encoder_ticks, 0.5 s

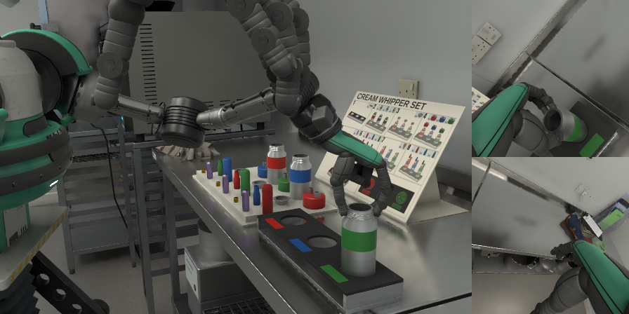R joints 121 95 -73 121 -90 101 -146, 340 -404 397, -1 0 -100, 98 -19 -1, 96, tips 15 -12 123, 21 106 124, 4 106 125, -13 107 122, -28 104 102. L joints 68 16 -61 83 33 -86 53, 589 6 151, 0 0 -100, -100 1 0, 36, tips 15 -21 124, 24 -72 125, 6 -71 125, -10 -43 56, -22 -42 51. Torso joints 343. Base. Camera 351 -692 426, 5 97 -25, 100 -6 -3
3423,3131,1221,3423,1019,3198,385,96,15,-12,123,21,106,124,4,106,125,-13,107,122,-28,104,102,2823,2225,1356,2992,2420,1075,2655,36,15,-21,124,24,-72,125,6,-71,125,-10,-43,56,-22,-42,51,343,0,0,2048

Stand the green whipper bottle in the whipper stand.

3423,3131,1221,3423,1019,3198,385,96,15,-12,123,21,106,124,4,106,125,-13,107,122,-28,104,102,2809,2226,1350,2990,2410,1088,2660,21,19,-56,112,22,-53,120,5,-54,119,-10,-43,56,-21,-41,51,343,0,0,2048
